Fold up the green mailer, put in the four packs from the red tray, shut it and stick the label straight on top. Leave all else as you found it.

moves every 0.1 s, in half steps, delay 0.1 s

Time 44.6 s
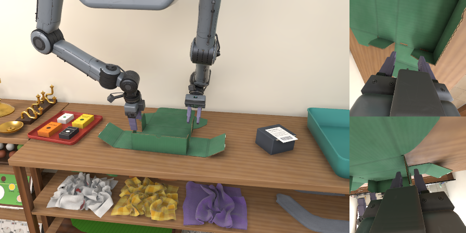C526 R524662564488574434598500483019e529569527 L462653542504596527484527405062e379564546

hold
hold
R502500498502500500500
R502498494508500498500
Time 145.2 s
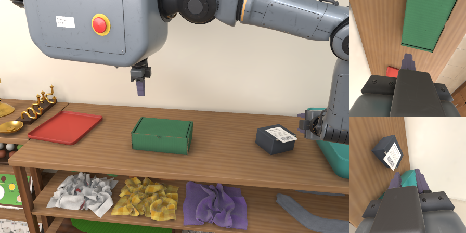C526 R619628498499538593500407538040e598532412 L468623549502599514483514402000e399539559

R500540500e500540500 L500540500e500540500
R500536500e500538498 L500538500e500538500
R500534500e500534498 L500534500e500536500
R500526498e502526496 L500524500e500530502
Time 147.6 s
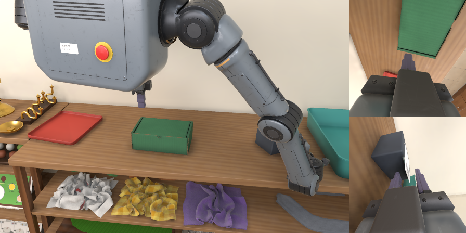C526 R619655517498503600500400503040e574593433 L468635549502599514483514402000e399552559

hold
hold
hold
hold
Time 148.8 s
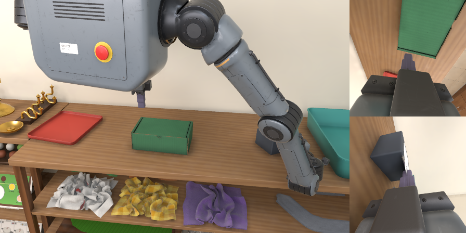C526 R619654517498503600500400503000e576592432 L468635549502599514483514402000e399552559

R493426486 L504500502e508484504
R463436488498504500500 L506502500e508484504
R428458495498508500500 L508502502e512484503
R404480503500510500500 L508502502e514486503
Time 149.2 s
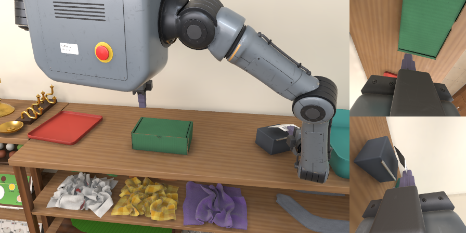C526 R614639514501504600500400504000e592568420 L469636549503599514483515402000e401547560

R398492505500512500500 L510502504e516490501
R396498505500512500500 L512502503e516488501
R398498505500512500500 L514504503e518488501
R398500505498512500500 L516504505e520488501
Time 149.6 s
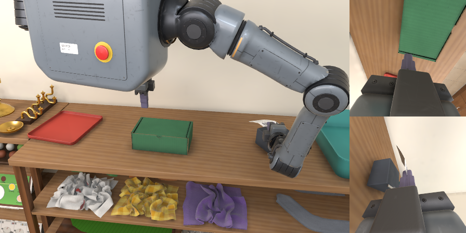C526 R594638515510505599500400505000e592566418 L471636550502599514483514402000e404545561

R398498505498512500500 L516504505e520486501
R398498505500510500500 L518504505e522486501
R398500505500510500500e466556496 L520504505e524486499
R400500505500512500500e451564482 L518506503e524488499
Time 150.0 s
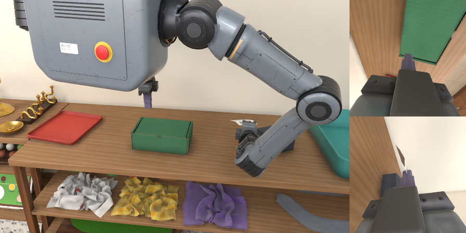C526 R569637516520506598500400506000e586577418 L475637551502599514483514402000e410541561

R398500503498512500500e435570473 L520504505e522488499
R398498503498512500500e422574468 L518504505e520494497
R400498503500512500500e408574464 L520504505
R400498503500512500500e394572465 L518506505
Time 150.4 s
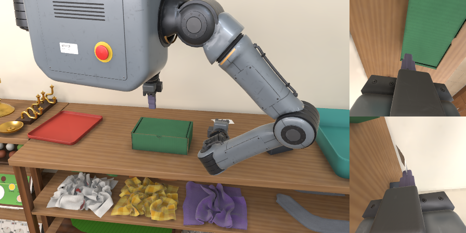C526 R547637517529508595501400508000e570593411 L480638552502599514483514402000e415540560

R400500503498512500500e380566464 L518506505
R400498503500512500500e368558466 L516504503
R398498503500512500500e365546476 L516504503
R400498503498512500500e365536486 L512504503
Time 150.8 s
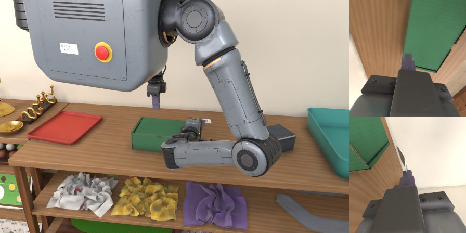C526 R527637518537508593502400508000e549603405 L483639553502599514483514402000e418541560

R400500503498512500500e359524489 L512502503
R398500503498512500500e364514500 L510502504
R398500505498512500500e364502506 L508502504
R409506518496512500500e375498522 L506502502
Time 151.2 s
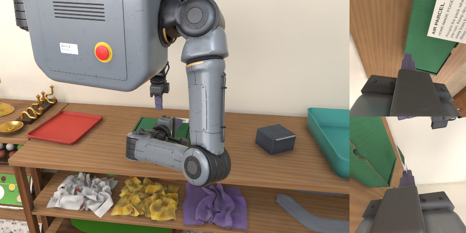C526 R502637518547510588503400509000e511609404 L486640554502599514483514402000e420541559

R423516532492510500500e396498541 L506500500
R458520540490506500500 L504500502
R492520540490502502500 L504500504
R505514524
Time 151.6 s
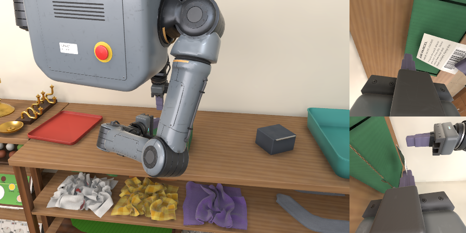C526 R489639524553514584504401514000e496609410 L487640554502599514483514402000e421541559

hold
R500502500
hold
hold
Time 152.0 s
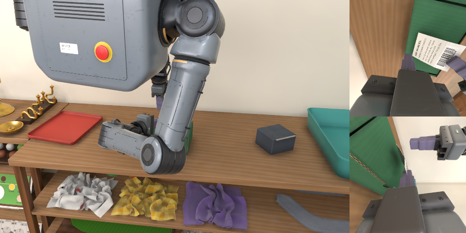C526 R489641527552516584504401517000e496609413 L487640554502599514483514402000e421541559

hold
R500500498
hold
hold
hold
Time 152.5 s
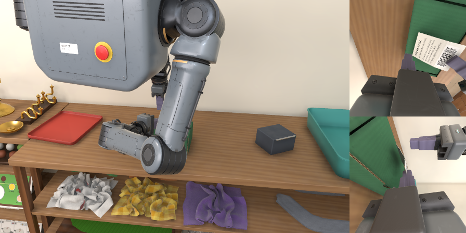C526 R489641527552516584504401517000e496609413 L487640554502599514483514402000e421541559

R500506500496500500500 L506506498
R500516500490500500500 L512512493
R500528500486500503500 L521522489
R500534500482500503500 L525528487
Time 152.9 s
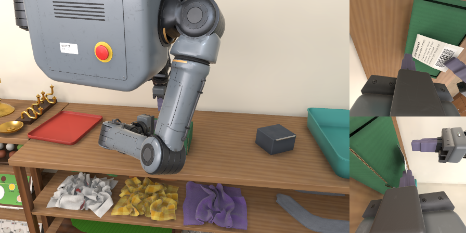C526 R489644527552521583505402521000e495609413 L489642553502599514483514402000e422542558

R502530500484500503500 L521524489
R500520502488500503500 L514518493
R498510502 L506526498
L502536500
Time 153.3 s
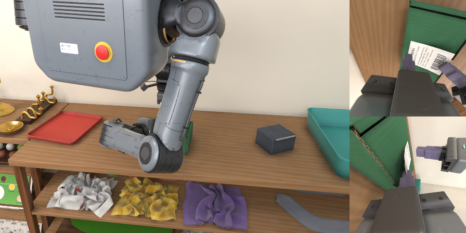C526 R489649527552530580507405531000e494609414 L493648551502599514483514402000e428547556

L500536500
L500528498
L500516500
hold
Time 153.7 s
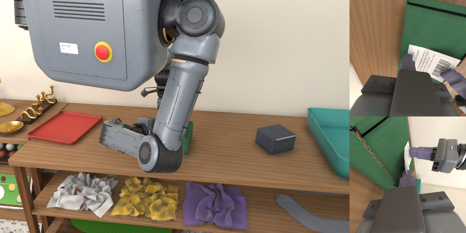C526 R489649527552530580507405531000e494609414 L493653551502599514483514402000e429550555

hold
R500500500500500500512
hold
hold
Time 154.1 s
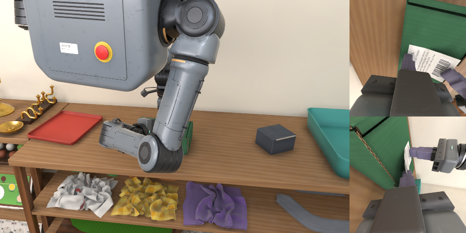C526 R489650527552530580507405531000e494609414 L493653551502599514483514402000e429550555

hold
hold
hold
R500498492 L500510500500500500500
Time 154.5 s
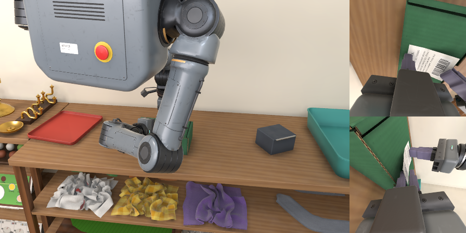C526 R489650527552530580507405531012e494609414 L493653551502599514483514402000e429550555

R497498480
R494492456
R489482438
R501470428500500500507e511478433
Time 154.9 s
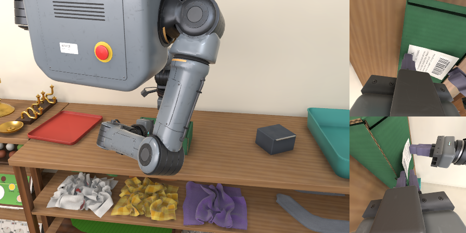C526 R488647519552530580507405531012e495607407 L493653551502599514483514402000e429550555

R518460423e524474421
R547456430500500500523e540472422 L500502500
R576458450 L500492500
R581466468500500498516 L497488486
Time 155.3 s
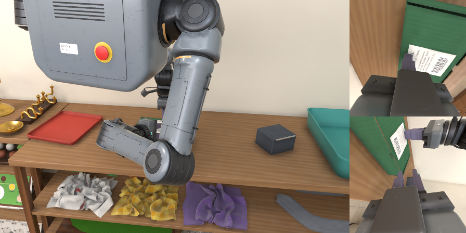C526 R498639505552531580507406532035e504602391 L493653551502599514483514402000e429550555

R563476479 L494492460
R535486486 L492506456e504502498
L495518476
R502500502 L498516496
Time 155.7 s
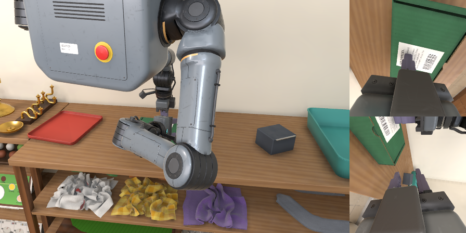C526 R507635501552531580506405532042e512600387 L492654544502599514483514402000e429551555

hold
L498504500
L498492500
L497488486
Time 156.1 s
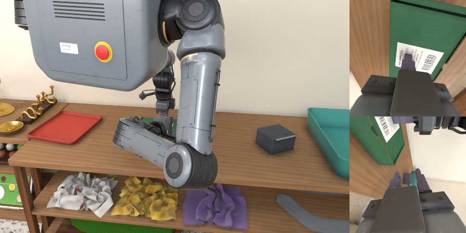C526 R507635502552530580506405532042e511600387 L492653544502599514483514402000e429550555

L494492460
L494506456
R500500498 L495518476
L498518496
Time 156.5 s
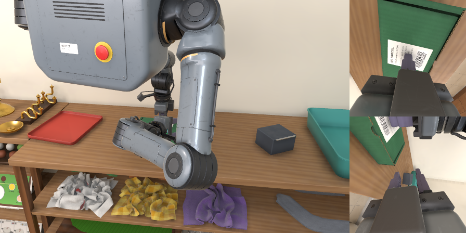C526 R507635501552530580506405532042e511600387 L491654537502599514483514402000e430552554

hold
L500502502
L500492502
L497488486
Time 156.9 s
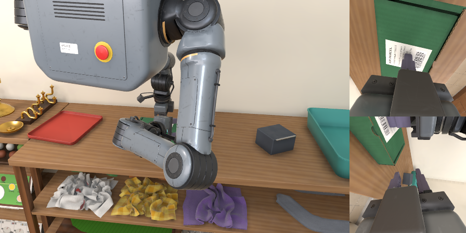C526 R507635502552530580506405532042e511600387 L491653537502599514483514402000e430552554

L492492460
L492506456
L497518476e508508496
L500518496
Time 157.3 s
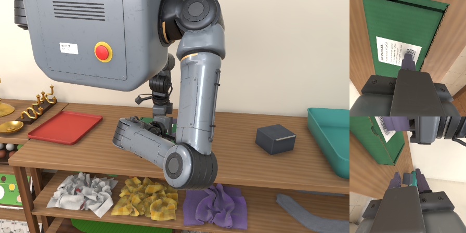C526 R507635501552530580506405532042e511600387 L490654530502599514483514402000e431554553

hold
L500500502
L500486502
L490464504500500500510e496466510
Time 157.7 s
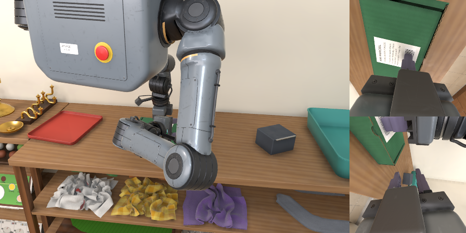C526 R507635502552530580506405532042e511600387 L490654530502599514483514402000e431553553

L472442507e483438521
L452436510500500500523e465432526
L437440513e453424526
L431444513500500500525e443432523
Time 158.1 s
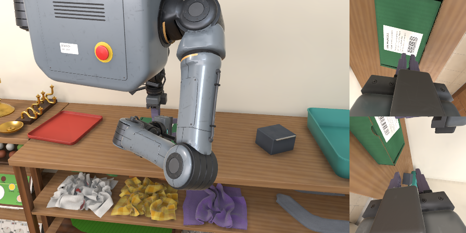C526 R507635502552530580506405532042e512600387 L480640532503599514483514402023e424538558

L431444515e435448515
L441456513500500502506e442462511
L458468508
L478482503
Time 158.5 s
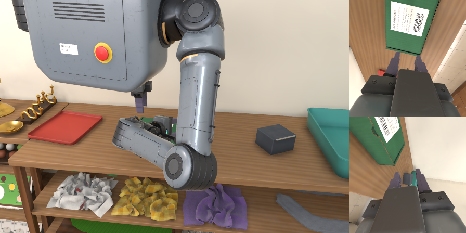C526 R506635502552530580506405532042e512600387 L468630534502599514483515403043e414530561

L492494502
hold
hold
hold
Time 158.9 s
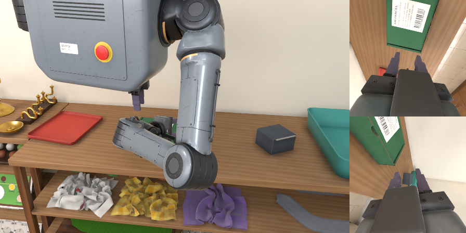C526 R507635502552530580506405532042e511600387 L466629535502599514483514402043e411528561

hold
hold
hold
hold
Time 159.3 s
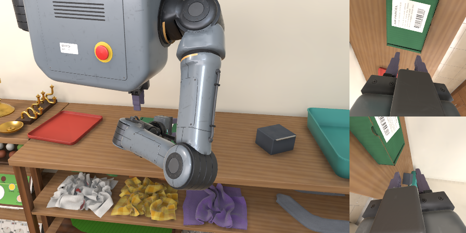C526 R507635502552530580506405532042e511600387 L467629535502599514483514402043e411528561

hold
hold
hold
hold
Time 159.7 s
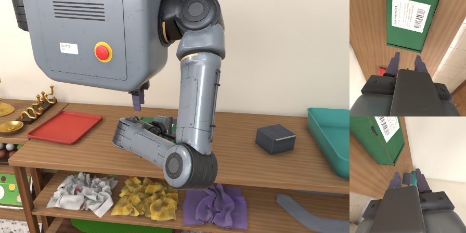C526 R507635502552530580506405532042e511600387 L467629535502599514483514402043e411528561

done
